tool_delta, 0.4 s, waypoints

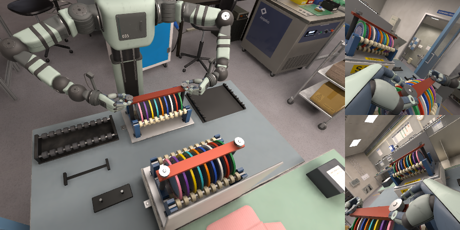R -131 552 519, 88 14 45, 46 0 -89, 13, tips 13 21 104, 13 54 105, 6 38 53, -8 35 47. L 106 554 620, -99 14 2, 2 0 100, 14, tips 15 -18 105, 14 -51 103, 6 -37 53, -8 -35 48. Base. Camera 734, 7 77 63, 100 -9 0

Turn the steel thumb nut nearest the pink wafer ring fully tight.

R500499501468500504487t505540480i508462476m500500500r500500500 L501501500464501505486t503456477i505529486m500499499r500499499 B500500500
